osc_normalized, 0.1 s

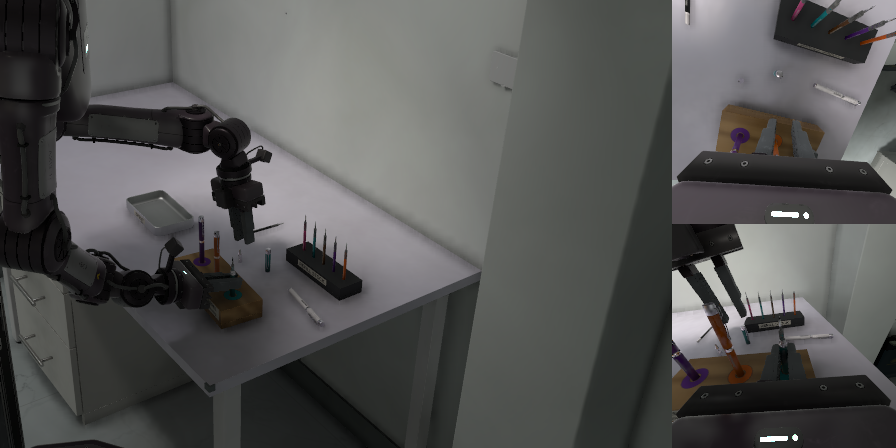R 374 30 75, 92 33 -21, 34 -94 0, 9. L 408 130 117, 13 -12 -98, 54 -82 17, 22. Base. Camera 204 -1386 998, 22 85 -48, 97 -22 6

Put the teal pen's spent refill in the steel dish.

[0.000, 0.000, 0.000, 0.000, 0.000, 0.000, 1.00, -0.021, -0.083, 0.061, 0.003, -0.111, -0.251, 0.61, 0.000, 0.000, 0.000]
